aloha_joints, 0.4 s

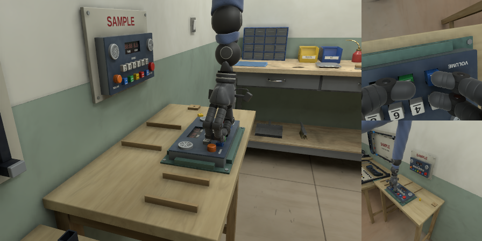R joints -5 122 -63 130 -7 -8 103, 297 -671 52, 18 2 -98, 98 3 18, 18, tips 0 -20 154, 15 22 160, -15 21 160. Torso joints 796. Base. Camera 1023 -328 404, -78 -53 -34, -55 83 -2
[-0.086, 2.138, -1.100, 2.273, -0.127, -0.136, 1.803, 0.12, 0.000, -0.020, 0.154, 0.015, 0.022, 0.160, -0.015, 0.021, 0.160, 0.796, 0.000, 0.000, 0.000]

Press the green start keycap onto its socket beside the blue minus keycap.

[-0.087, 2.108, -1.107, 2.255, -0.114, -0.146, 1.788, 0.17, 0.000, -0.027, 0.163, 0.015, 0.021, 0.160, -0.015, 0.020, 0.160, 0.794, 0.000, 0.000, 0.000]
